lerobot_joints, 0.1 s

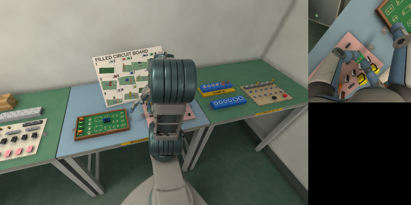R joints 30 6 -12 134 -14 55 -1, 437 -181 855, 10 10 -99, 92 -39 5, 8, tips 0 -13 157, 98 0 155, 0 14 157, -98 0 155. Torso joints 462. Base. Head -37 45. Camera 5 115 1436, 56 -42 -71, -60 -80 0
{"j1.pos": 29.6, "j2.pos": 6.3, "j3.pos": -11.6, "j4.pos": 134.3, "j5.pos": -14.4, "j6.pos": 55.1, "j7.pos": -1.1, "grip.pos": 5, "thumb_x.pos": 0.0, "thumb_y.pos": -13.0, "thumb_z.pos": 157.2, "index_x.pos": 98.2, "index_y.pos": 0.0, "index_z.pos": 155.2, "middle_x.pos": 0.0, "middle_y.pos": 14.4, "middle_z.pos": 157.0, "ring_x.pos": -97.9, "ring_y.pos": 0.0, "ring_z.pos": 155.4, "t1.pos": 461.8, "forward.pos": 0.0, "left.pos": 0.0, "turn_left.pos": 0.0, "pan.pos": -36.9, "tilt.pos": 45.5}

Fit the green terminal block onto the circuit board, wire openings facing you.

{"j1.pos": 23.6, "j2.pos": 4.6, "j3.pos": -13.2, "j4.pos": 135.9, "j5.pos": -14.1, "j6.pos": 54.2, "j7.pos": 6.1, "grip.pos": 0, "thumb_x.pos": 0.0, "thumb_y.pos": -7.9, "thumb_z.pos": 155.0, "index_x.pos": 98.4, "index_y.pos": 0.0, "index_z.pos": 155.0, "middle_x.pos": 0.0, "middle_y.pos": 5.6, "middle_z.pos": 152.8, "ring_x.pos": -97.4, "ring_y.pos": 0.0, "ring_z.pos": 155.6, "t1.pos": 462.0, "forward.pos": 0.0, "left.pos": 0.0, "turn_left.pos": 0.0, "pan.pos": -36.8, "tilt.pos": 45.5}
